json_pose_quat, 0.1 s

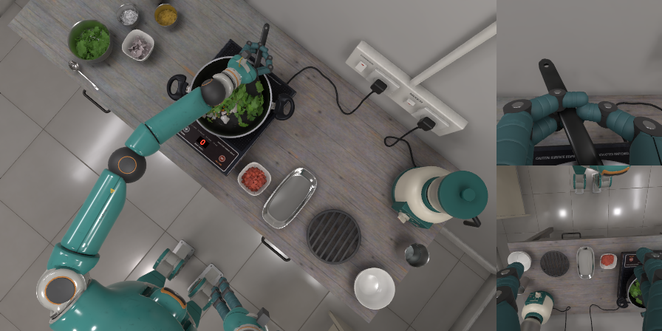R 353 -117 499, 0 0 -100, 0 100 0, 126, tips 0 -75 146, 12 74 147, -12 74 147. L 898 257 154, 92 -8 -38, -9 -100 1, 0, tips 0 6 127, 12 1 129, -12 -1 129. Camera 528 27 1213, 6 5 -100, 63 -78 0
{"right": {"position": [0.353, -0.117, 0.499], "rotation": [0.000, 0.000, -1.000, 0.000], "gripper": 0.126, "thumb": [0.000, -0.075, 0.146], "index": [0.012, 0.074, 0.147], "middle": [-0.012, 0.074, 0.147]}, "left": {"position": [0.898, 0.257, 0.154], "rotation": [0.028, 0.829, -0.034, 0.557], "gripper": 0.000, "thumb": [0.000, 0.006, 0.127], "index": [0.012, 0.001, 0.129], "middle": [-0.012, -0.001, 0.129]}}

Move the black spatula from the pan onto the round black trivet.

{"left": {"thumb": [0.000, -0.001, 0.123], "index": [0.012, 0.007, 0.125], "middle": [-0.012, 0.005, 0.126]}}
